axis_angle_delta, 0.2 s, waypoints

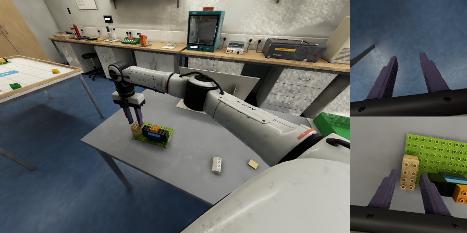R 612 -80 82, 1 0 -100, -73 -68 0, 45. L 433 473 122, 0 0 -100, -38 93 0, 45. Base. Head -30 41. Camera 143 -42 496, 65 -37 -66, -50 -87 0

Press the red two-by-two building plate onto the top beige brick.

right position: 0.0 0.0 0.9
left position: 0.0 0.0 0.0; rotation: 0.27 0.31 0.91 0.1
base: 0.0 0.0 0.0
head: 0.1 0.0
